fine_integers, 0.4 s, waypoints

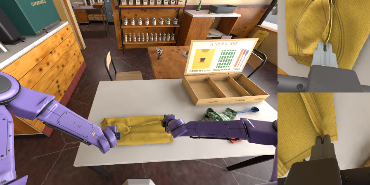R 486 -171 28, 64 3 -77, 77 4 64, 3. L 395 137 38, 49 2 -87, -87 -5 -50, 3. Base. Head 0 46. Camera 131 0 653, 70 0 -72, 0 -100 0
48630,-17137,2834,17761,18741,6768,311,39473,13689,3815,-19764,18752,-4994,319,0,0,0,-5,7994

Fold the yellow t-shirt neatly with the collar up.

48592,-17151,2634,17708,18680,6858,0,39277,13585,3520,-19708,18701,-5082,0,4,0,5,3,7994
